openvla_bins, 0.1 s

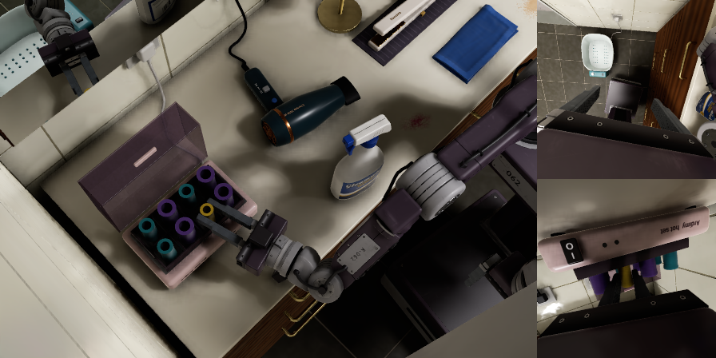R -115 64 1203, -86 -47 19, -50 80 -33, 25. L 373 211 1017, 0 38 92, -58 -75 31, 110. Camera 1232, 0 -38 -92

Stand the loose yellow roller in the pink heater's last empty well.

128 129 130 128 128 128 50 128 128 128 128 128 128 255
